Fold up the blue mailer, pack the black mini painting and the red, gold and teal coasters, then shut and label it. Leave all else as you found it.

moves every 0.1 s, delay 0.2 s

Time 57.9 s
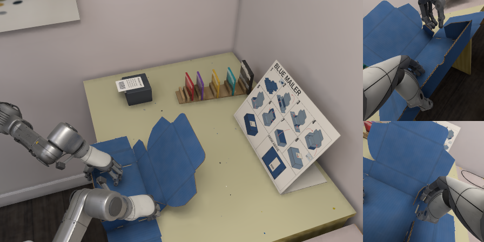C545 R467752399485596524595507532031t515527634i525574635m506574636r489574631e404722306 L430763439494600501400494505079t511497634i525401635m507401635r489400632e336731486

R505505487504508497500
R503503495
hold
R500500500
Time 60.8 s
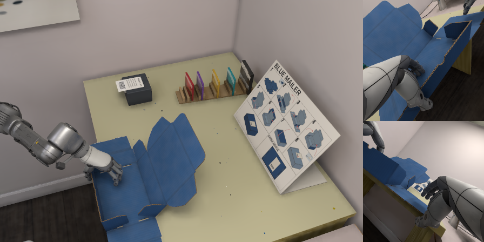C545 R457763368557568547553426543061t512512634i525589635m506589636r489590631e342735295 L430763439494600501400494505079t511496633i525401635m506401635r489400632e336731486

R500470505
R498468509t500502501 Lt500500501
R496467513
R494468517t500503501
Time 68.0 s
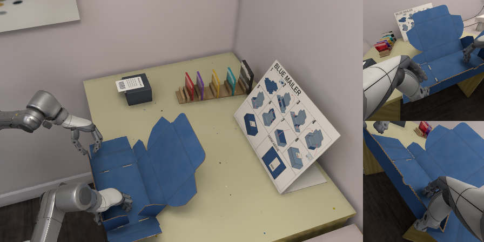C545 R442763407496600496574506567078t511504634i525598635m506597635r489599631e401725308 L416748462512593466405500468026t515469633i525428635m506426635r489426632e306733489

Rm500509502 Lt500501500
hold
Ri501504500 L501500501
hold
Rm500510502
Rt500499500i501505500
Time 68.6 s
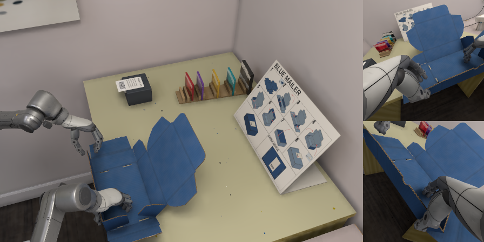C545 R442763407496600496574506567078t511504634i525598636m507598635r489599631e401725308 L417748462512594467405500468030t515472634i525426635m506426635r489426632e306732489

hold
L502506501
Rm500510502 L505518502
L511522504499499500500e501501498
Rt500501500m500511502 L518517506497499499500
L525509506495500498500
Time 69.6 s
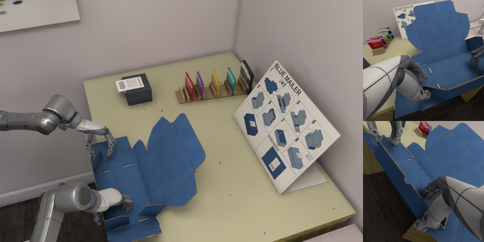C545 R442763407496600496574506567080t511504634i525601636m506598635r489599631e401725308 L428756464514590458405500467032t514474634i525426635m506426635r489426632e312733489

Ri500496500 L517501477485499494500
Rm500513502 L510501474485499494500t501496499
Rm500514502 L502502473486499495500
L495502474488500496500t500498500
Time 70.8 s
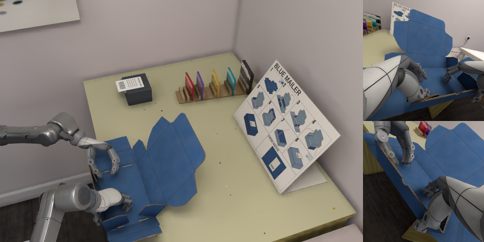C545 R442763407497600496574505567081t511502633i525599635m506598635r489599631e401725308 L433756442525564427405500468027t515470634i525426635m506426635r489426632e310738476

Rt500503501m500515502 Lt499505501
Lt499505500
Rm500516502 Lt499505500
Rt501504500
Rt501505500 Lt499506500
L500501500
Rm501516501 L501500502501499500500
L504500507503499501500t499506500
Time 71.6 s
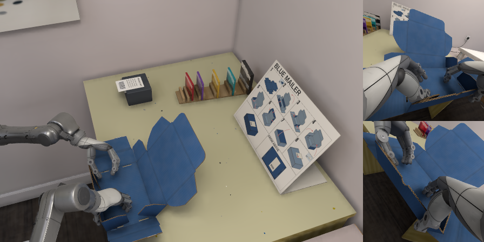C545 R441763407497600496574505567080t511503633i525599635m506599635r489599631e400725308 L433756442525564427405500468029t515471634i525426635m506426635r489426632e310738476

Rt500503501 L508500514504499502500t499505501
L511499521506500502500
L511499525509500503500
Rt500501500 L506498528512500504500t500498500
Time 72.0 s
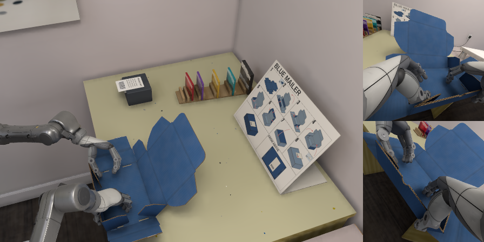C545 R442763406497600496574505567077t511505634i525599635m507599635r489599631e401725308 L436756446524567430406500467034t514476634i525426635m506426635r489426632e313737479

Rt500499500 L499497530515500505500t501496499
Rm500516502 L493496528515500505500
L490497524514500505500
Rt500499500 L491497517510500504500t500499500
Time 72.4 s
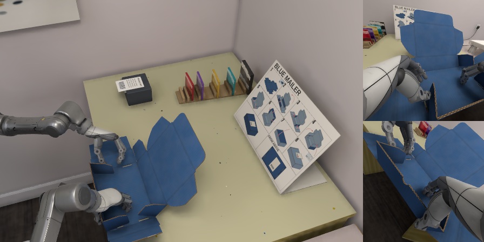C545 R442763406496600496574506567077t511505634i525599635m507598635r489599631e401725308 L437756458520580443406500467032t514474634i525426635m506426635r489426632e317734486

L495498510506500502500
L498499504503500501500
hold
hold
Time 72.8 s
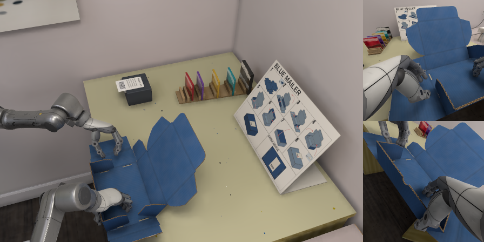C545 R442763407496600495574506567078t511504634i525599635m507598635r489599631e401725308 L434755465517587454406500467030t515473634i525426635m506426635r489426632e316732490

L504499502501497501500
Rm500517501 L508496505502494501500
Rt500499499 L514493508503489502500
L518491512504485503500
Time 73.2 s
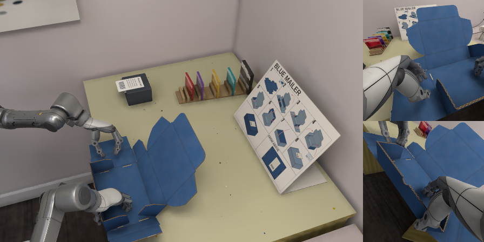C545 R442763407496600495574506567079t511504634i525599635m507598635r489599631e401725308 L434755465516588455406500466030t515473634i525426635m506426635r489426632e317732489

L522489513505483504500
L524489514506482504500
L526489515506483503500
Rt500500501 L528490515506485503500
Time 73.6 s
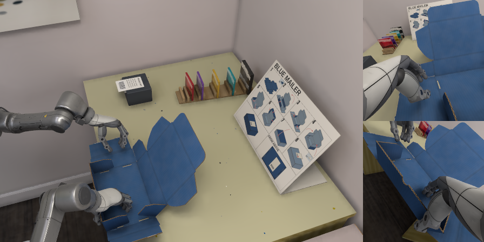C545 R442763407496600495574506567080t511503633i525599635m507598635r489599631e401725308 L442751471521591465416499446030t515473634i525426635m506426635r489426632e329734482

L532494515504489502500
Rt500501501 L535498514502494501500
Ri500500501 L531507512e525491503
Rm499517501 L522515508501499500500e515494502
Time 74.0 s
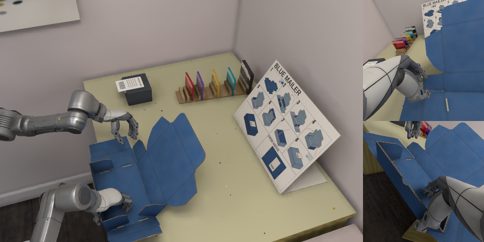C545 R442763407496600496574506567080t511502634i525599635m507598635r489599631e401725308 L455748477524594474428500431030t515473634i525426635m506426635r489426632e343731479

L508523502
Rm500509501r500499500 L497527497
Rt500506500i500497500m500499501r500495500 L486524493500501499500
Rt500514500i499492500m501491500r500494500 L480515493500503500500
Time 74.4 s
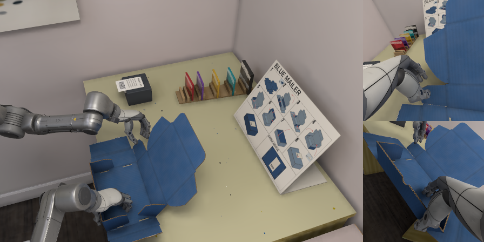C545 R442763407496600496574506567081t511503634i525599636m506602635r489599631e401725308 L462755480524594476428500430030t515473634i525426635m506426635r489426632e345731478

Rt501524499i499487500m500488500 L477502494500506500500
Rt500519499 L476492494500510500500
Rt500513499m500490500r500499500 L478486491500514500500
Rt500508499i500490500r500496500 L481485488500517501500
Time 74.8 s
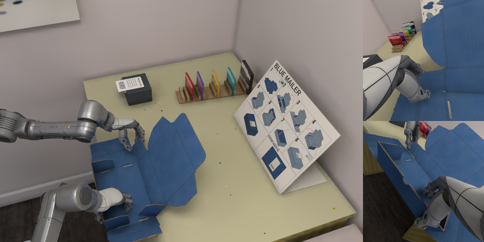C545 R442763407496600496574506567069t512511634i525597635m506596635r489594631e401725308 L454759477523594474424500434030t515473634i525426635m506426635r489426632e336734479

Rt500504499i500491500m500498500r500495500 L488484483500518502500e495490525
Rt499502500i500493501m500501501 L494486479500518504500i499502500e506488523
Rt499500500i500494501m500502501 L504489476501515506500
Rt499500500 L513493475502511508500
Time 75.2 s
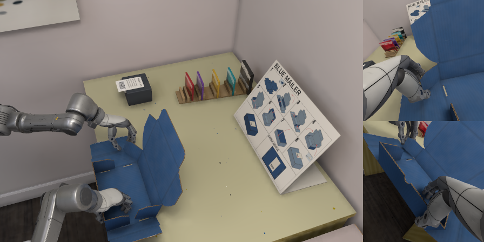C545 R442763407495600497574506567066t512511634i525598635m506589634r489590631e401725308 L446753471514595471411499454031t515473634i525425636m506426635r489426632e333730488

Rt499499500i500495500m500503500 L517498472504507507500
L517503471506503505500i501500500
Rt500499500i500496501 L514509472507501501500
Ri500496501 L512512475507501497500i501499500
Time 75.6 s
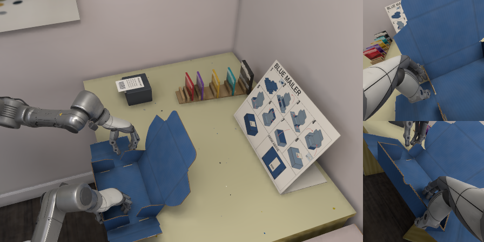C545 R442763407495600497574506567068t512509634i525598635m506589635r489589631e401725308 L451751461501597474406492467029t515473634i524428635m506426635r489426632e346727486

Rt500499500 L511513482505501496500
Rt500501500i500495501m500501501 L511512489503500496500
Rr500499500 L508509494502500497500i500499500m500500501
L505506497
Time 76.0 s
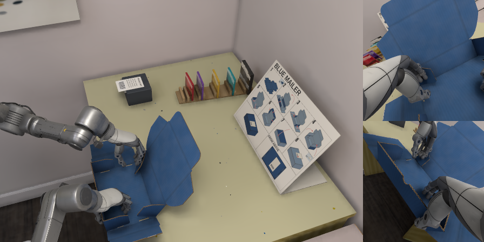C545 R442763407495600497574506567070t512508634i525599635m506591634r489589631e401725308 L456756452504598482406498467030t515473634i525427635m506426635r489426632e349729480

hold
Rt499500500
L500500500
Lm501499500
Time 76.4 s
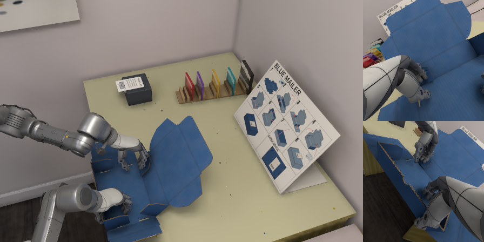C545 R442763407495600497574506567070t512509634i525598635m506590635r489588631e401725308 L458758451506599484406500467030t515473634i525426635m506427636r489426632e349729479

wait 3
Lm500499500
hold
hold
L499499500
L496495503499500501500
L492491507498500502500
L489487513496500504500m499498500
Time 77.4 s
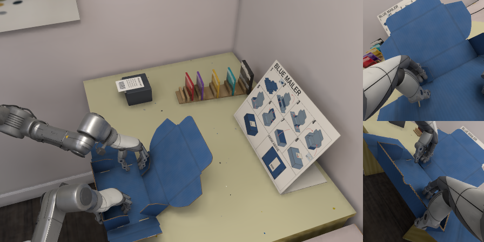C545 R442763407495600497574506567070t512508634i525598635m506590635r489588631e401725308 L457758451505598483406500467030t515473634i525426635m507427635r489426632e349729479

L487485519495500505500m499500500
L485486525493499503500
L484490529492499500500m500501500e481497521
L483496529493497496500e472501517
